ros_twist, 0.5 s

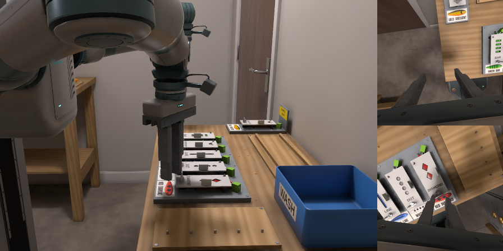R 415 -228 44, 0 0 -100, -57 -82 0, 27. L 449 324 135, 0 0 -100, 2 -100 0, 80. Base. Camera 428 -908 350, 3 96 -28, 100 -3 0

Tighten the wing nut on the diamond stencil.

right_twist: {linear: {x: 0.031, y: -0.007, z: 0.001}, angular: {x: -0.01, y: 0.01, z: 0.08}}
right_gripper: {position: 0.027}
left_twist: {linear: {x: 0.000, y: 0.000, z: 0.000}, angular: {x: 0.00, y: 0.00, z: 0.00}}
left_gripper: {position: 0.080}
cmd_vel: {linear: {x: 0.000, y: 0.000}, angular: {z: 0.000}}
